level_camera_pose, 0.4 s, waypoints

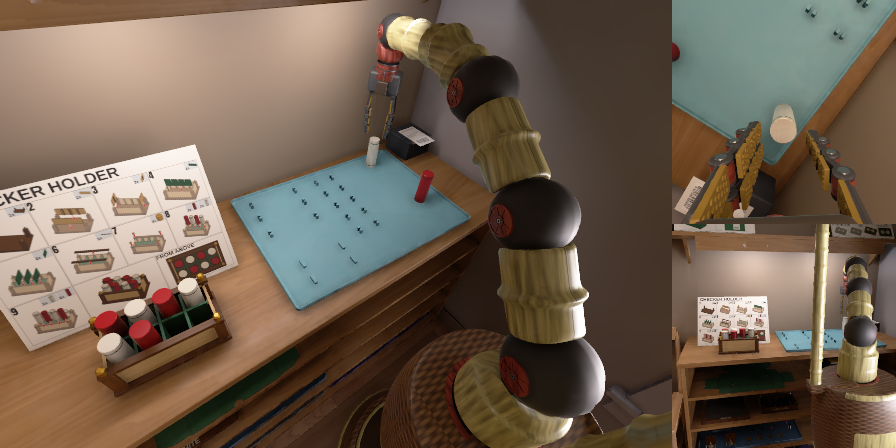R 168 508 933, 0 100 0, -95 0 32, 50. Base. Camera 1458, 5 72 69, 100 -7 0
R542627483500600500405500532050 B500500500

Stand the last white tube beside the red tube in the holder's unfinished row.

R542635483
